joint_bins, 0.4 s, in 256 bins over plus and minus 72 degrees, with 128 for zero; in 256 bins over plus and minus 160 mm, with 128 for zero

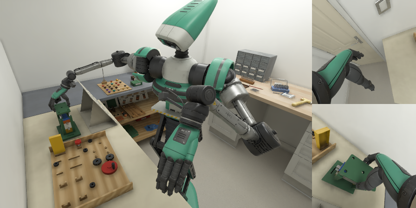R joints 102 114 -112 89 88 -42 -4, 303 -681 1046, -1 1 -100, 93 -36 -1, 69, tips 14 4 125, 23 89 126, 6 89 125, -10 42 56, -22 42 51. L joints 52 45 -27 114 48 -101 36, 495 225 1234, 0 0 -100, -100 0 0, 96, tips 15 12 123, 21 -106 124, 4 -106 125, -13 -107 122, -28 -104 102. Torso joints 417. Base. Camera 809 369 1631, -74 -47 -48, -55 84 2

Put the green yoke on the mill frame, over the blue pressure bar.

127 127 125 127 129 131 128 146 128 128 128 128 128 128 128 128 128 128 128 128 128 128 128 128 128 128 128 128 128 128 255 128 128 128 128 128 128 128 128 128 128 128 128 128 128 128 128 128 128 128
